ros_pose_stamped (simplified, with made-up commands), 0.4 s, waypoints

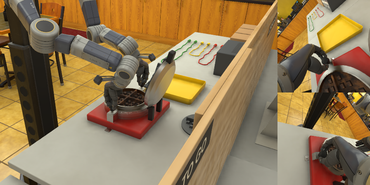R 496 -133 909, 0 0 -100, -84 55 0, 23, tips 15 27 124, 24 64 125, 6 67 126, -10 43 56, -22 42 51. L 496 123 912, 0 0 -100, 4 -100 0, 23, tips 16 -29 124, 25 -68 126, 6 -67 125, -10 -43 56, -22 -41 51. Base. Camera 1046 -929 1484, -42 78 -47, 87 48 3
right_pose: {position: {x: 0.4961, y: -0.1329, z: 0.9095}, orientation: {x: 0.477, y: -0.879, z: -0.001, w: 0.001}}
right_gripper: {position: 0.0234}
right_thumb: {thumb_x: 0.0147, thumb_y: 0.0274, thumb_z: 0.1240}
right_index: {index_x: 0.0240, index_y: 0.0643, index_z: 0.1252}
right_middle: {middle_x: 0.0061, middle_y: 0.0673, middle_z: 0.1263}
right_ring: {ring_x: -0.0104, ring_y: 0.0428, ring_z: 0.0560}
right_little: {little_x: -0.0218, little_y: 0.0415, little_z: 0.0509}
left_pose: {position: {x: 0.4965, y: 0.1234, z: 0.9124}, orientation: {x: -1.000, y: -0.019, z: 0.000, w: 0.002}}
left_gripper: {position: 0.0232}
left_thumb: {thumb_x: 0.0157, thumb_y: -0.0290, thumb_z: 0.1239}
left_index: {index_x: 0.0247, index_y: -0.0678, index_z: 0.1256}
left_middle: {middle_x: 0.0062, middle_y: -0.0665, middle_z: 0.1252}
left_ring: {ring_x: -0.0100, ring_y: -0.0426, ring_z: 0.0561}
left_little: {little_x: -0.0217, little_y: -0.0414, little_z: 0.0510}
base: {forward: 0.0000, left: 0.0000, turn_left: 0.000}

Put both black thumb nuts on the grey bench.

right_pose: {position: {x: 0.4943, y: -0.1331, z: 0.9224}, orientation: {x: 0.465, y: -0.885, z: -0.001, w: 0.001}}
right_gripper: {position: 0.0079}
right_thumb: {thumb_x: 0.0138, thumb_y: 0.0418, thumb_z: 0.1200}
right_index: {index_x: 0.0227, index_y: 0.0575, index_z: 0.1233}
right_middle: {middle_x: 0.0062, middle_y: 0.0560, middle_z: 0.1219}
right_ring: {ring_x: -0.0107, ring_y: 0.0432, ring_z: 0.0558}
right_little: {little_x: -0.0214, little_y: 0.0415, little_z: 0.0509}
left_pose: {position: {x: 0.4905, y: 0.1287, z: 0.9262}, orientation: {x: -1.000, y: 0.018, z: -0.001, w: -0.001}}
left_gripper: {position: 0.0080}
left_thumb: {thumb_x: 0.0177, thumb_y: -0.0470, thumb_z: 0.1179}
left_index: {index_x: 0.0227, index_y: -0.0568, index_z: 0.1226}
left_middle: {middle_x: 0.0061, middle_y: -0.0584, middle_z: 0.1222}
left_ring: {ring_x: -0.0106, ring_y: -0.0421, ring_z: 0.0566}
left_little: {little_x: -0.0212, little_y: -0.0411, little_z: 0.0517}
base: {forward: -0.0001, left: -0.0001, turn_left: 0.000}
